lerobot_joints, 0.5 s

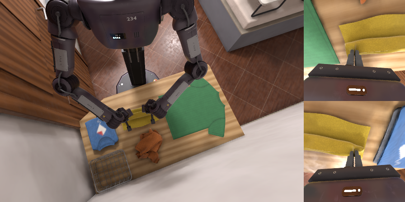R joints 45 20 -80 69 -73 -33 106, 398 -96 61, -11 -5 -99, 43 -90 0, 4. L joints 38 22 -73 75 -74 -38 129, 365 82 60, -12 0 -99, -5 -100 0, 4. Torso joints 919. Base. Camera 600 53 1159, -26 4 -96, 11 99 1
{"right_j1.pos": 45.4, "right_j2.pos": 20.2, "right_j3.pos": -80.1, "right_j4.pos": 69.0, "right_j5.pos": -73.4, "right_j6.pos": -33.4, "right_j7.pos": 106.2, "right_grip.pos": 3, "left_j1.pos": 38.2, "left_j2.pos": 22.4, "left_j3.pos": -73.4, "left_j4.pos": 75.5, "left_j5.pos": -74.1, "left_j6.pos": -38.4, "left_j7.pos": 128.8, "left_grip.pos": 3, "t1.pos": 919.3, "forward.pos": 0.0, "left.pos": 0.0, "turn_left.pos": 0.0}

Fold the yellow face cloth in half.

{"right_j1.pos": 45.8, "right_j2.pos": 13.7, "right_j3.pos": -79.7, "right_j4.pos": 55.0, "right_j5.pos": -71.9, "right_j6.pos": -30.7, "right_j7.pos": 103.9, "right_grip.pos": 3, "left_j1.pos": 38.8, "left_j2.pos": 18.4, "left_j3.pos": -72.5, "left_j4.pos": 64.1, "left_j5.pos": -72.1, "left_j6.pos": -35.1, "left_j7.pos": 126.2, "left_grip.pos": 2, "t1.pos": 919.4, "forward.pos": -0.2, "left.pos": 0.1, "turn_left.pos": 0.0}
